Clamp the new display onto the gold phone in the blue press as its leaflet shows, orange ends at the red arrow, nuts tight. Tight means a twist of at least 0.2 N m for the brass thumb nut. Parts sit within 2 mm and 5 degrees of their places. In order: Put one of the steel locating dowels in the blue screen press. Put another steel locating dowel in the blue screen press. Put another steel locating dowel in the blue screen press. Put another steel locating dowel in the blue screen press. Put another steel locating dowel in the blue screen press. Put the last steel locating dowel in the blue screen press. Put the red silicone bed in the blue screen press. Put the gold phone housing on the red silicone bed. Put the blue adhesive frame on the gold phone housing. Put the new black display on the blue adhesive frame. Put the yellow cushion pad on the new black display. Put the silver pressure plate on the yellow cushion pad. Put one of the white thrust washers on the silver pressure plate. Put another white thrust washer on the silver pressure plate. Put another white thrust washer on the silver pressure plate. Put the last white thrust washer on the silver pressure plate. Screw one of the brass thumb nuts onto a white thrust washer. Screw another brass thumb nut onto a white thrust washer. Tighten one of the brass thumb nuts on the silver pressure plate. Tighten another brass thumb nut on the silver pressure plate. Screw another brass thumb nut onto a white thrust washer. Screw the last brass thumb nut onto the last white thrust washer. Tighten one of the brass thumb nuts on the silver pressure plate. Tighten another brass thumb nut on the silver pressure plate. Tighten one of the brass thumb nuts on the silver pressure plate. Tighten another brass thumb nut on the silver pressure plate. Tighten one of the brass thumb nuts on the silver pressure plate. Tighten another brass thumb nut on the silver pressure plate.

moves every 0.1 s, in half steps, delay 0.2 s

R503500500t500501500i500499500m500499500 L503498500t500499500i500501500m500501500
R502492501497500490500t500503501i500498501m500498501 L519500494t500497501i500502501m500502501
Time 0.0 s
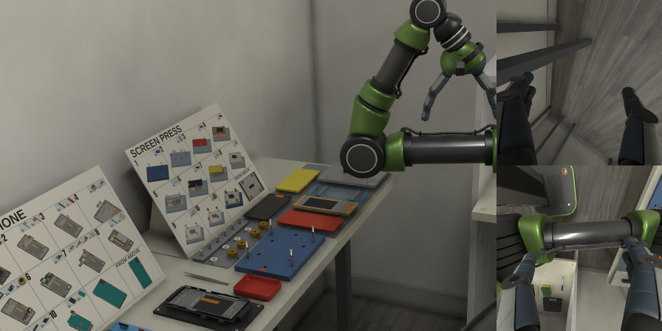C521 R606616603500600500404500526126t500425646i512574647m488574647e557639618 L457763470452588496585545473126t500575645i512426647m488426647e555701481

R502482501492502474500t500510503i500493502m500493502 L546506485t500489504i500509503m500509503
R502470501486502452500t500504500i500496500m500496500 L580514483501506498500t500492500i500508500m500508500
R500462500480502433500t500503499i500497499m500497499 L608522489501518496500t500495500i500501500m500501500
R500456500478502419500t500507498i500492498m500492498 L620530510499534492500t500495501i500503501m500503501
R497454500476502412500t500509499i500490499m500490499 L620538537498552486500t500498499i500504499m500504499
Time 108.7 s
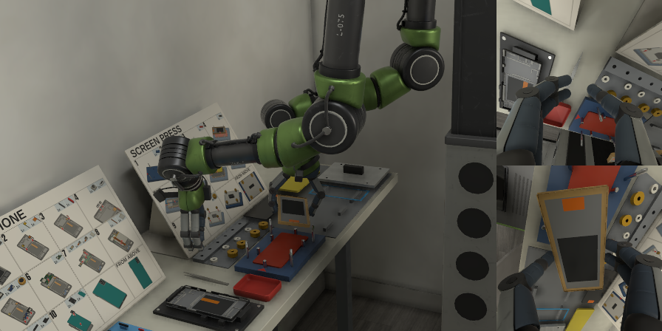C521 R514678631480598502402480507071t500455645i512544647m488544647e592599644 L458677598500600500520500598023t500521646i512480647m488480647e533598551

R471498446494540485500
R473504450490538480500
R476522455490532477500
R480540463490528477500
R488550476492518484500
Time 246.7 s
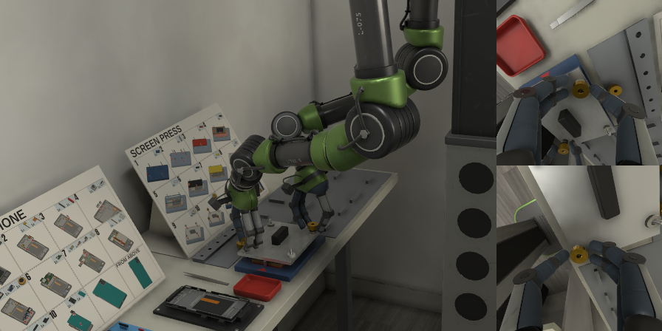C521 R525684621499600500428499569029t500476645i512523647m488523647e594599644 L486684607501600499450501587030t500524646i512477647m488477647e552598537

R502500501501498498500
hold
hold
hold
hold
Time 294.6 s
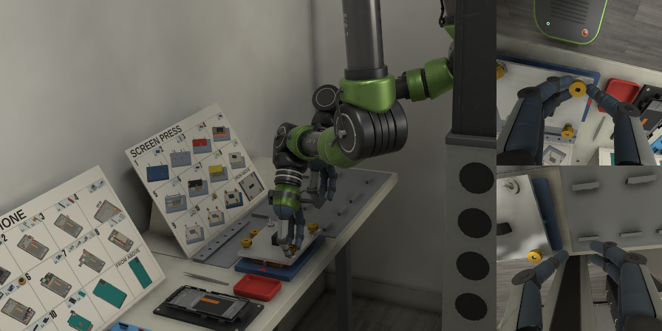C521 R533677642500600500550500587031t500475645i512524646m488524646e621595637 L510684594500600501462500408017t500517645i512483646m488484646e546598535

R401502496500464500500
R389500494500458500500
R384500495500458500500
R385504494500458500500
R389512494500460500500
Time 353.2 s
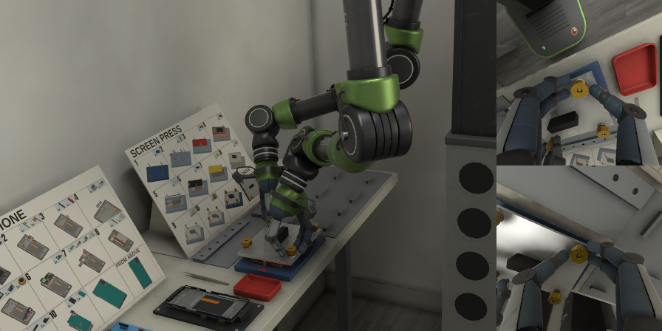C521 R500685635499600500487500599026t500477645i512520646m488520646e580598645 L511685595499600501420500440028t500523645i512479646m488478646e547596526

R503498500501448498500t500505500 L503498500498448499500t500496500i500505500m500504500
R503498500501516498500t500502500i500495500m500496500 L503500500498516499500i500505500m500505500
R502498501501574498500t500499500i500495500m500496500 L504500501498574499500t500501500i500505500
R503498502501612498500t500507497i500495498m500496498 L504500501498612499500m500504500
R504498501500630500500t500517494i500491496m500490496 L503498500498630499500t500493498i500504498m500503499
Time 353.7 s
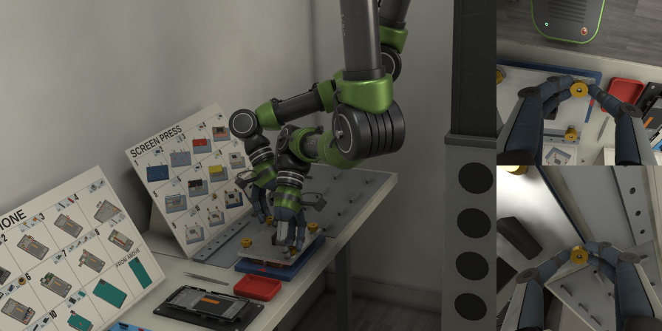C521 R500685635500600500453500588020t500479646i512516647m488517647e572596646 L511685594499600500446500416020t500521646i512484647m488483646e546598533

R503498500499636502500t500524489i500485493m500485493 L501498498500634500500t500483494i500510496m500509497
R503498500499638502500 L501498498500636500500t500476490i500514494m500514494
R504498501499638502500t500522490i500485493m500485494 L503498500502636501500t500477490i500515494m500515494
R504498501500636503500 L504498501502636501500t500479491
R504498501500620503500 L504496501502620501500t500480491i500514494m500514494
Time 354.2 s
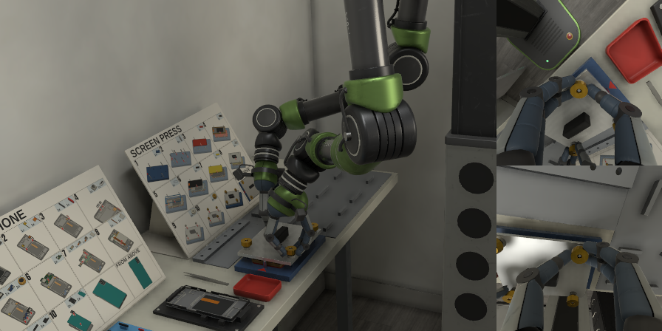C521 R500685635501600500547499588015t500482644i512514646m488515645e588599645 L511685594501600499400501498015t500518645i512486646m488485646e549594519

R504498501500600503500i500485494 L506496499502600501500
R504498501500586503500 L506498499503584500500m500513494
R503498500500572503500t500514494i500490496m500490496 L503498500503570500500t500487495i500509497m500508497
R503498500500546503500t500503499i500498499m500497499 L503496500504544501500t500497499i500502499m500502499
R503498500500518503500t500499500i500501500m500501500 L503496500503518502500t500501500i500499500m500499500
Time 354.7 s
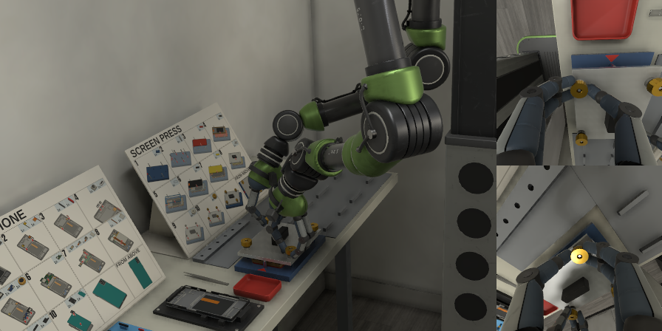C521 R500685635501600500595499533015t500482644i512514645m488515645e597599644 L511685594501600499426501567016t500519645i512486646m488486645e557591514

R503498500500496503500t500498500i500502500m500502500 L504498501502496501500t500502500i500498500m500497500
R503498500502484501500t500498500i500503500m500503500 L503498500500484500500t500503500i500497500m500496500
R503498500500478500500t500498500i500503500 L502500501501478498500t500503500i500497500m500496500
R502500501500476500500m500502500 L502500501500474500500
R500500500500474500500 L502500501500474500500i500496500m500497501
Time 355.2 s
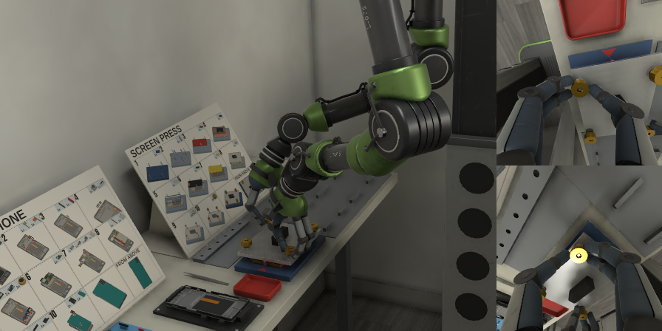C521 R501685635500600500595500532023t500478645i512517646m488518646e598599644 L511685594500600500427500568024t500523645i512482646m488482646e558591513

R502500501500474500500i500503500m500502500 L502498501500474500500t500499500m500497501
R500498500500474500500i500504500m500503500 L500498500500474500500t500499500i500497500
R502498501500474500500i500504501m500503501 L500498500500474500500t500499500m500498500
R500498500500474500500t500499501 L501500498500474500500t500501500
R500500500500472500500 L501500498500472500500t500501500i500499500
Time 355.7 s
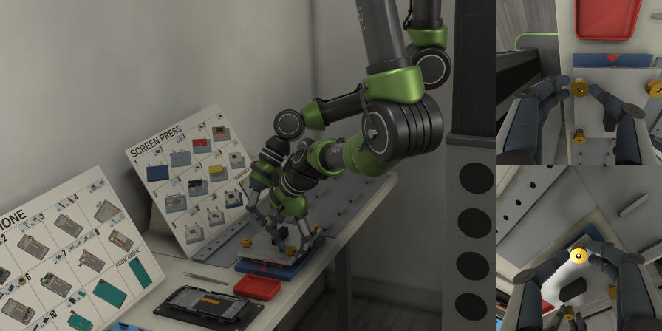C521 R500685635500600500588500548027t500477645i512521646m488521646e597599644 L511685594500600500416500554028t500523645i512478646m488478647e555591513

R501500498500446500500m500501500 L503500500500446500500
R503500500500410500500 L502500501500410500500
R502498501500382500500 L502498501499382502500
R499498502497368500500 L500498503499368502500
R497498500497364500500 L500498503499364502500
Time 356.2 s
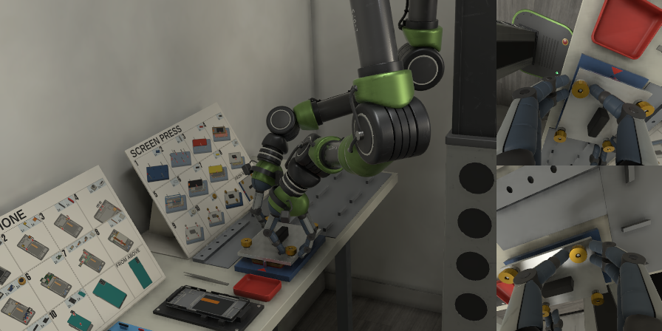C521 R501685635500600501554499584029t500476646i512523647m488523646e591599644 L511685594501600501400501506030t500524645i512477647m488477646e549593517

R498498499498364499500 L502498501499364502500
R501498498500364497500 L503498500497364500500
R504496498500368497500 L501498498498368499500
R504496498500400497500 L501498498498400499500
R504496498500444497500 L501498498498444499500
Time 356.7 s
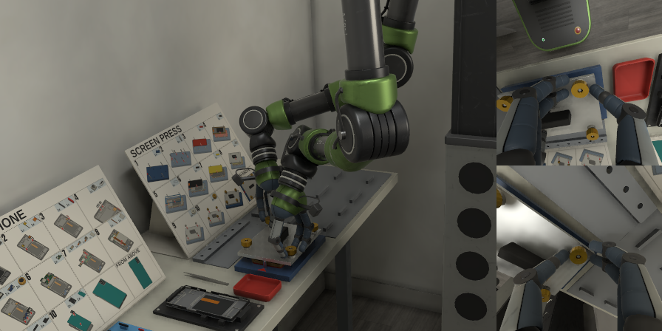C521 R500685635499600500458499591029t500476646i512523647m488523646e573596646 L511685595499600501441500419030t500524645i512477647m488477646e546597532

R503498500
hold
hold
hold
Rt500506500i500495500m500495500 Lt500495500i500505500m500505500
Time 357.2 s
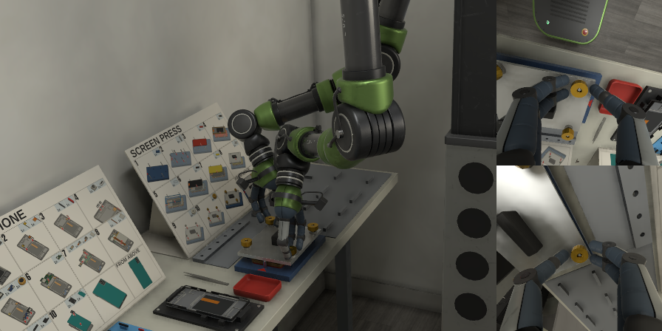C521 R501685635500600500437500578029t500476646i512523647m488523646e569595645 L511685594499600500463500407030t500524645i512477647m488477646e545598535

R500500500500508500500 L502500501500508500500
R500500500500546500500t500506500i500495500m500495500 L502500501500546500500t500495500i500505500
R502500501500588500500t500501500i500495500m500495500 L503500500500588500500t500501500i500505500m500505500
R502498501500618500500t500500499i500495500m500495500 L503500500500618500500t500501500i500505500
R502498501500630500500t500505498i500498499m500499499 L503498500500630500500t500496499i500501500m500501500
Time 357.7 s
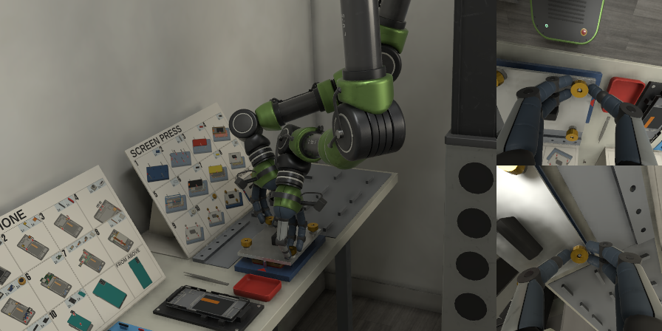C521 R500685635500600500456500590020t500480646i512517647m488517647e572596646 L511685594500600500443500418021t500521646i512483647m488483646e546597533

R503498500499634502500t500513496i500495498m500495498 L503498500500634500500t500487496i500506498m500505498
R503500500500636503500t500519493i500491496m500491496 L501498498500636500500t500479492i500512495m500512495
R502498501500636503500t500522490i500487494m500487494 L502498501502636501500t500476489i500515493m500515493
R503498502500634503500t500521491m500487495 L503498502502634501500t500478490i500513494m500514494
R507498500500616503500t500519492i500490496m500485494 L504498498502618501500t500480491m500512495
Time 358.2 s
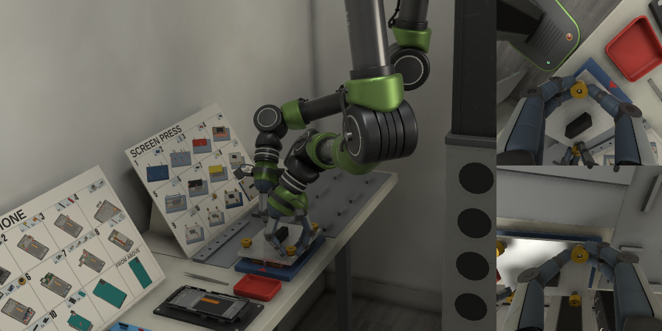C521 R500685635501600501541499591016t500482645i512514646m488516646e586598645 L511685594501600499400501492016t500519645i512486646m488486646e548595521

R508498499500598503500t500520491m500483493 L505498496502598501500t500480491i500517493
R510498497500584503500m500482493 L505498494502584501500i500520491
R509498494500566503500t500511496i500497499m500489497 L503498492503566502500t500489496i500512496m500505498
R508498493502540501500t500501500i500502501m500498500 L500498493503540502500t500499500i500501500m500499500
Rt500499500i500503500m500501500 Lt500502500i500499500m500496501
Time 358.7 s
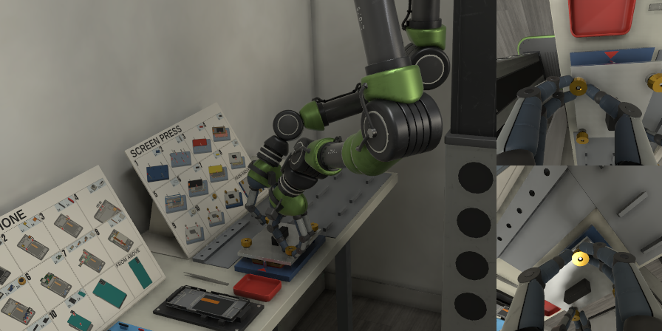C521 R500685636500600500594500535013t500483645i512509644m488518646e597599644 L511685595501600499424502565014t500517644i512482646m488490644e555591514

Rt500498500i500504500m500502500 Lt500503500i500498500m500495501
Rt500498500i500504500m500504500 Lt500503500i500497500m500494501
Rt500498499i500503500 Li500497500
R503502500500488500500t500498499i500502500 L502500497501486498500t500501500m500498500
R504500501500464500500t500499499 L503500500501464498500
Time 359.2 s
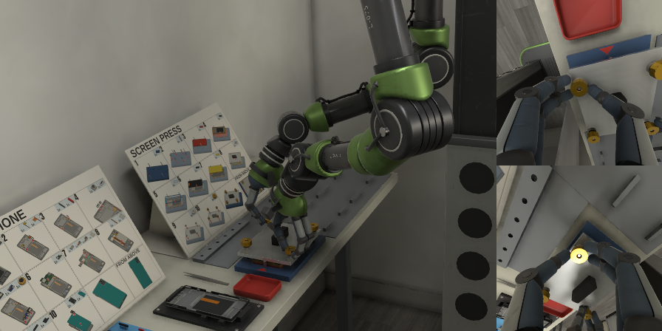C521 R500685635500600500597500523022t500479646i512516645m488521647e598599644 L511685594499600500433500574023t500521645i512479647m488484646e559591514

R503500502500442500500i500501499 L503500500500442500500t500500499
R502498501500426500500i500503500 L502500501500428500500t500500499
R500500500500406500500t500500501 L499498502499406502500
R498500499500386500500 L499498502499386502500
R498498499497372500500 L499498502500372503500t500499500
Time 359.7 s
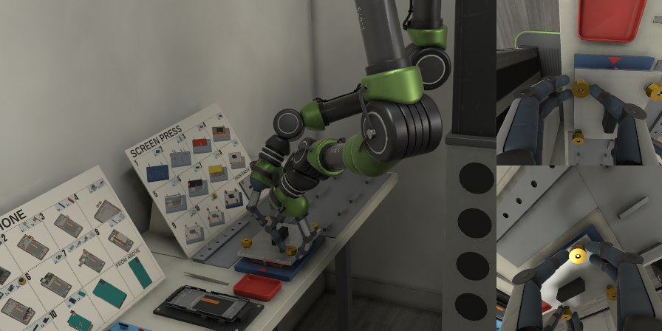C521 R501685635501600501580499560027t500477645i512519645m488522647e595599644 L511685594501600500409501541026t500523644i512477647m488483645e553592514

R498496499497366500500 L500498503500366503500t500499500
R500496500497364500500 L502498501499364502500m500499500
R500498500498364499500i500502501 L503498502500364500500t500499501m500498500
R500498500500364497500t500499500 L503498500498364499500t500500501m500496500
R500498500500368497500t500503500i500499501m500496500 L503498500498368499500t500500501i500504500m500501501
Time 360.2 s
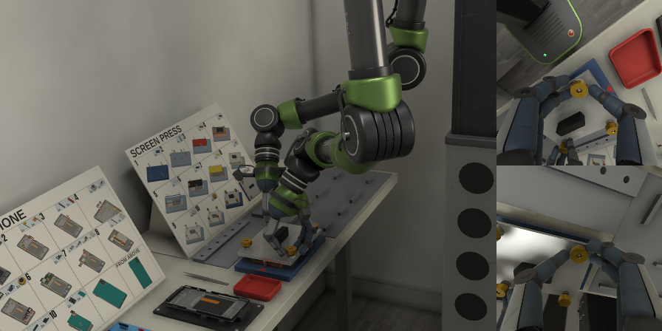C521 R501685635499600500505500600027t500477646i512520645m488522647e584598645 L511685594499600501410500456025t500522644i512477647m488483646e547595523

R503498500500404497500t500505500i500496501m500494500 L503498500498404499500t500497501i500506500
R503498500501454498500t500505500 L503498500498454499500t500496501m500503501
R504498501501522498500t500499500i500495500m500494500 L503500500498522499500t500496500i500506499m500504500
R502498501503578500500t500503499i500498499m500498499 L504500501498578499500t500498499i500502499m500501499
R502498501500616500500t500511496i500494497m500493497 L504500501498616499500t500490496i500507497m500507497
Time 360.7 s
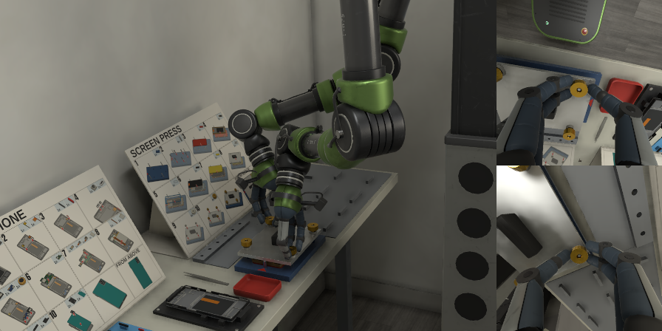C521 R500685635500600500442500582021t500479646i512517647m488517647e570595645 L510685594499600500456500410020t500520646i512483647m488483647e546598534

R504498501500632500500t500520492i500489495m500488495 L503498500500630500500t500482492i500512495m500513495
R503498500499636502500t500524489i500485494m500485494 L502498501500636500500t500478490i500515494m500515494
R502498501499636502500 L502498501500636500500i500513495
R503498502499638502500m500485494 L504498498500638500500
R507498500499634502500i500489495m500482492 L505498496502634501500i500517493m500512495
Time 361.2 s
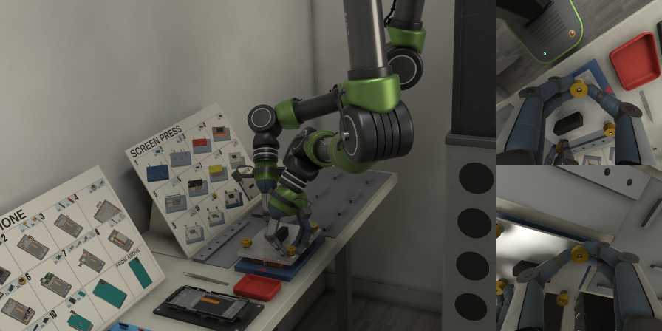C521 R500685635501600501520499598015t500482644i512513645m488515646e582598645 L510685595500600500405500470015t500518644i512485646m488487645e547596525

R506498499500486500500i500490496m500481492 L503498500500486500500i500519492m500510496
Ri500494497m500479491
Lm500506497
hold
hold
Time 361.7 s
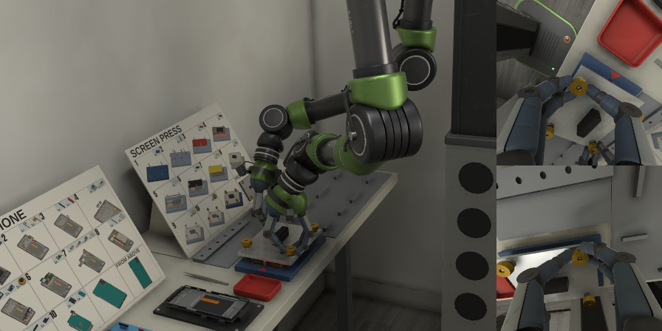C521 R499685635501600501550499587013t500483644i512509644m488517646e589599645 L510685595501600499400501500014t500517644i512483646m488489645e549594519

R506498499500500500500 L506498499t500482492m500510496
R504498501500502500500
hold
Rt500519491i500496498m500478490
R503498500500500500500
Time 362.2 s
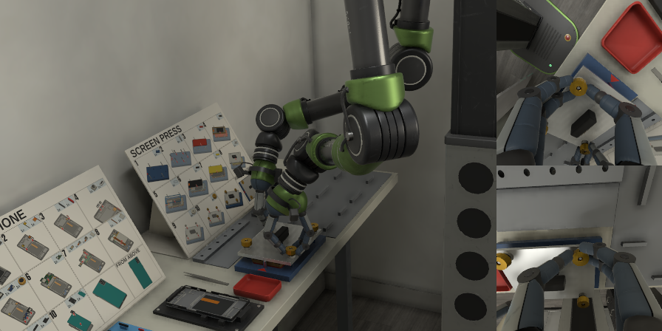C521 R499685635501600500546500589012t500484644i512508643m488518646e588599645 L510685595501600500400501494014t500517644i512483646m488488645e548594520

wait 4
Rt500510497i500498500m500488496
Rt500499500i500499500m500499500
Rt500499500i500501500m500501500
Rt500498500i500503500m500502500
Rt500497500i500504500m500503500
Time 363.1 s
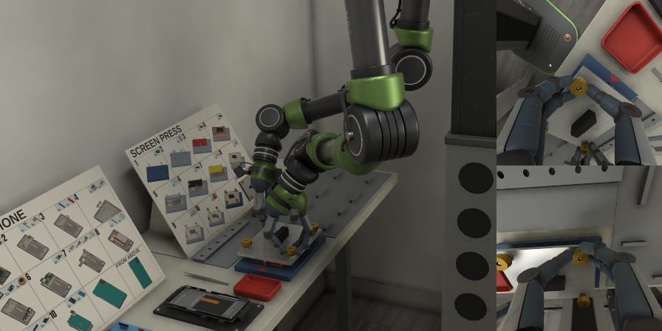C521 R499685635501600500546499589015t500482644i512509644m488520647e587599645 L510685595501600500400501495014t500517644i512483646m488488645e548594520

Rt500494500i500510501m500505500
Rt500493501i500514502 Li500520491m500509497
Rt500496501m500502500
Ri500506502
Ri500502501
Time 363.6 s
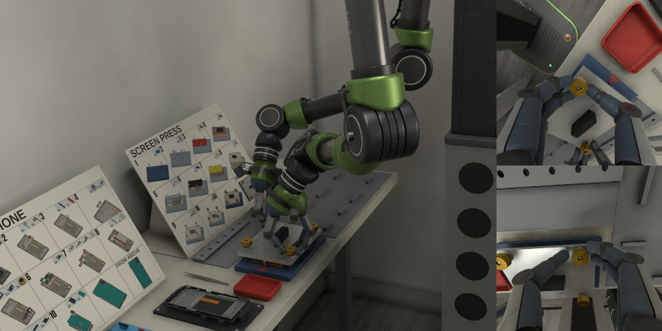C521 R499685635501600500546500589030t500475645i512521645m488524647e587599645 L510685595501600500400501495014t500517644i512483646m488488645e548594520

R506498499500498500500
R512498497500496500500
R516498495500472500500
R515500496500432500500
R508500499500398500500
R503498500499378502500
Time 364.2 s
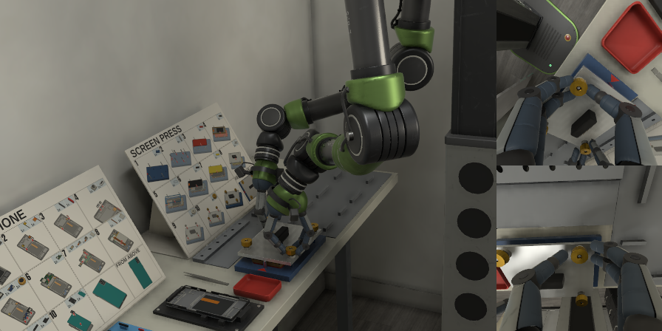C521 R501685635501600500537499593032t500475645i512524647m488525647e587598645 L510685595501600500400501495014t500517644i512483646m488489645e548594520

R500498500498372499500
R501498498498370499500
R501496498498394496500
R504496498498436496500
R503496500500472497500
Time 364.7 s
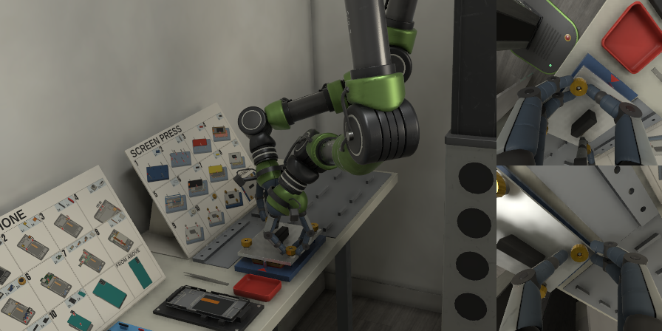C521 R501685635500600501451499587032t500475645i512524647m488525647e571596645 L510685595501600500400501494014t500517644i512483646m488489645e548594520

hold
hold
hold
R500500500t500504500i500496500m500495500
R497500500t500505500i500495500m500494500
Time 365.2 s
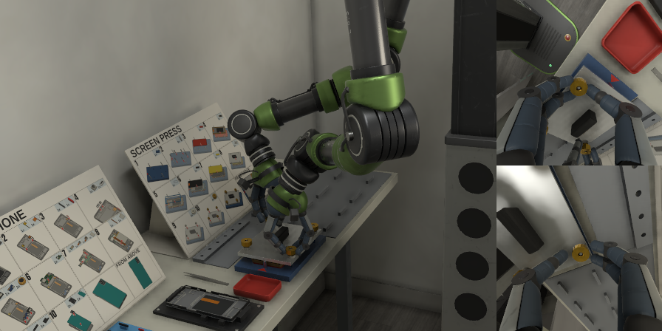C521 R501685635501600500435500576032t500475645i512524647m488525647e569595645 L510685595501600500400501494014t500517644i512483646m488489645e548594520

Ri500495500m500494500
Rt500505500i500495500m500494499
R502500501t500505500i500495500m500494499
R502500501500504500500t500499500i500495500m500494500 L503498500500500500500
R502500501500516500500t500499500i500495500m500499500 L504498498500514500500
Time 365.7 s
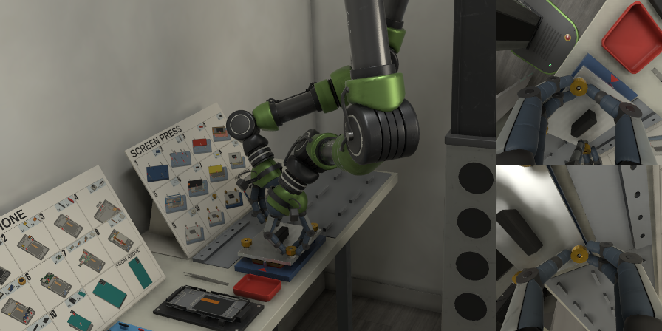C521 R501685635501600500435501576019t500481646i512517647m488517647e568595645 L510685595501600500400501494014t500517644i512483646m488489645e548594520

R503500500500530500500t500502500i500499500 L504498498500528500500
R503500500500540500500t500512496i500495498m500494497 L504498498500540500500
R503498500502546501500t500520492i500490495m500487495 L504498498500544500500
R503498500500546503500i500489496m500486495 L504498498502546501500i500521490m500507497
R502498501500544503500t500519492i500487495m500485494 L502498497502544501500
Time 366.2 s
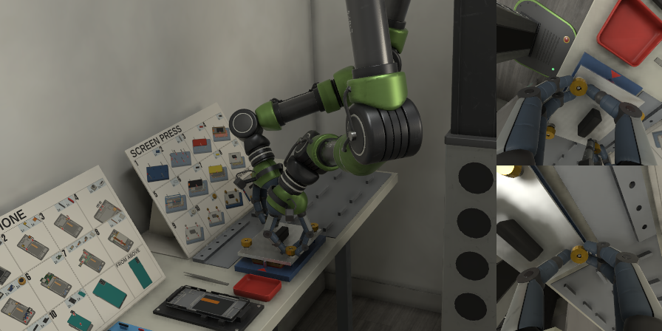C521 R501685635502600500449501586017t500481645i512515646m488516646e570595645 L510685595501600499401501511014t500517644i512483646m488489645e549594518

R502498501499532502500t500521491i500486494m500484493 L502498497500532500500
R503498502500518500500t500523489i500485493m500482492 Lt500481492i500523490
Ri500486494
hold
Rt500522490 Li500525489m500505498
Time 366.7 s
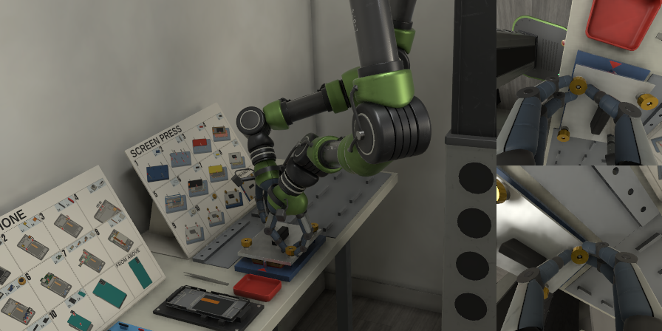C521 R500685635501600500471500596014t500482645i512513646m488515646e575597646 L511685595501600500406501534012t500516644i512482646m488491644e551593516

hold
hold
R503498500 L503498500500500500500
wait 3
R503498500 Lt500483493m500504499
hold
hold
Rm500480491
Rt500515494i500490496m500486495 Lt500488496i500518493m500502499
Rt500505499i500497499m500496499 Lt500496499i500506499m500501500
Rt500499500i500501500m500501500 Lt500501500i500499500m500499500
Rt500498500i500502500m500502500 Lt500502500i500498500m500498500
Rt500497500i500503500m500503500 L503500500t500503500i500497500m500496500
Rt500496500i500505500m500505500 Lt500504500i500496500m500494500
Rt500494500i500509500m500506500 Lt500507501i500495500m500486501
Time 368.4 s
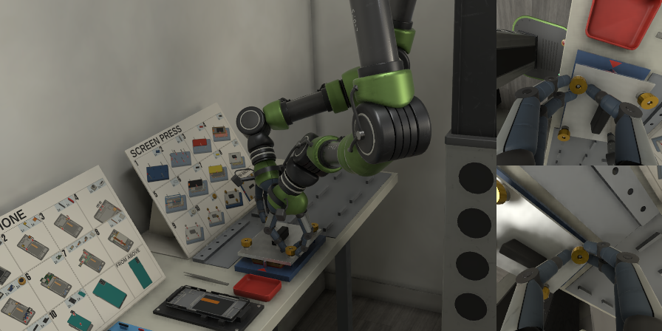C521 R500685635501600500472500596019t500480645i512515646m488518647e575597646 L511685596501600500406501534017t500519644i512479647m488490645e551593516

Rt500496500i500509500 Lt500504501i500498500m500484501
Ri500505500 Lt500503501m500491501
Lm500497501
L501498498
R502498501 L503498492
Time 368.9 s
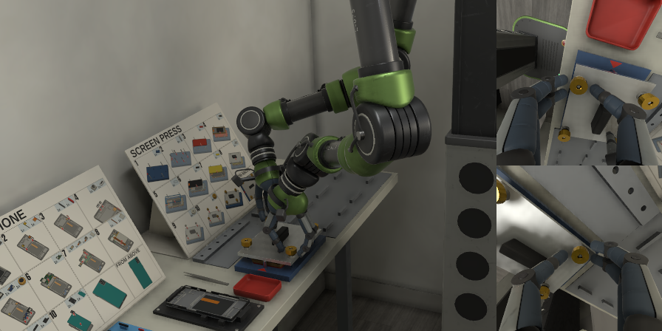C521 R500685635501600500472500596033t500475645i512525646m488524647e575597646 L511685596501600500406501534033t500525645i512475647m488475646e551593516

R503498502500498500500 L504498488499490502500
R503498502500488500500 L506500489499454502500
R504498501500476500500 L504500495499414502500
R503498500500470500500 L503500500499386502500
R500500500500468500500 L500498503499374502500
R500500500500466500500 L500498500499370502500
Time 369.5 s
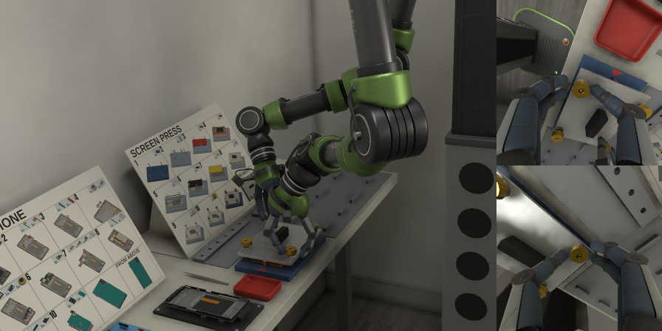C521 R501685635501600500464500593033t500475645i512525646m488524647e573596646 L511685594501600500400501504033t500525645i512475647m488475647e548594519

R502498501500466500500 L502498501497370500500t500501500
R503498500500466500500 L503498500497370500500
R503498500500470500500 L503498500497380500500
R503498500500478500500 L501498498497416500500
hold
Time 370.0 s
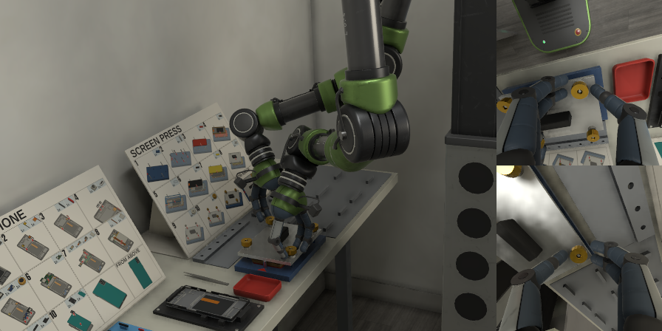C521 R501685635501600500444500583033t500475645i512525646m488524647e570595645 L511685594500600501432501427033t500526645i512475647m488475647e546597530

hold
L503498500
hold
R501500498
hold
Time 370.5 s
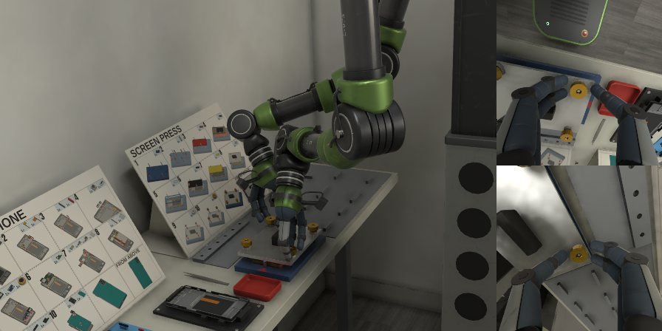C521 R501685635501600500436500577033t500475645i512525646m488524647e568595645 L511685594500600500463500407033t500526646i512475647m488475647e545598535

Rt500504500i500496500m500494499 Lt500495500i500506500m500505500
L499500502
R501498498500504500500t500504500i500496500m500495500 L499500502500504500500t500495500i500506500m500505500
R501498498500520500500t500504500i500496500m500496500 L499500502500518500500t500495500i500506500m500505500
R501498498500536500500t500504500i500496500m500496500 L502498501500534500500t500499500i500506500m500505500
R503500500500548500500t500499500i500496500m500495500 L502498501500546500500i500506500m500505500
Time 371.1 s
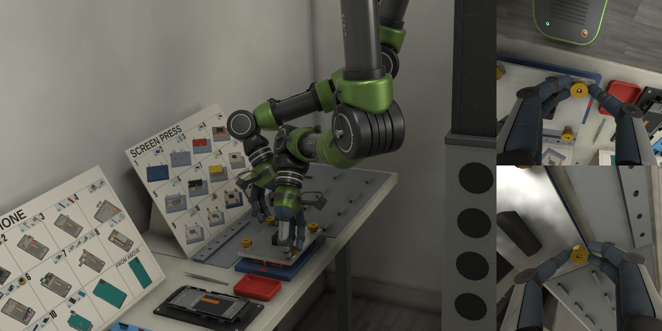C521 R500685635501600500439500579023t500479645i512520646m488519646e568595645 L511685594500600499460500408022t500521646i512482647m488481647e545598535

R503498500500552500500i500496500m500501500 L502498501500552500500i500501500m500505500
R503500500500552500500i500496500 L501500498500554500500m500506500
R503500500500552500500i500499500 L501500498500554500500t500493497i500507497m500504498
R503500500502552501500t500509497i500495498m500492498 L502500497500552500500t500485494i500514495m500508496
R504498498502552501500t500517493i500489495m500485495 L502500497500552500500t500481492i500517493m500511494
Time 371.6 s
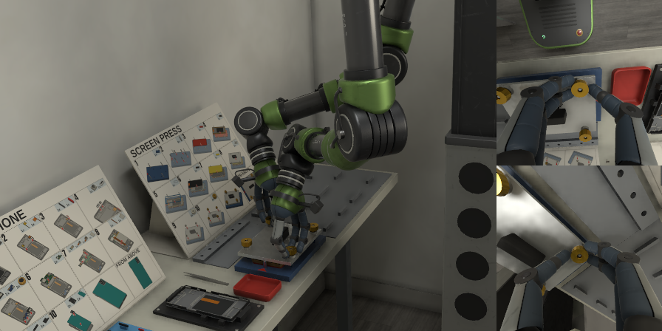C521 R500685635501600500472500596021t500478645i512516646m488518646e574597646 L511685595501600499430500429018t500521646i512485647m488486647e546597531

R503498500500552503500t500522490i500484493m500482493 L503498500503552500500t500480492i500518492m500513494
R503498500499552502500t500517493i500487495m500485494 L503498500503552500500t500479491i500519492m500514494
R503496500499552502500t500518492i500486494m500483493 L504498498500552500500t500478490i500521491m500514494
R503496500500550500500t500519492i500485494 L504498498500550500500
R503498500502540501500 L504498495500540500500i500522490m500512495
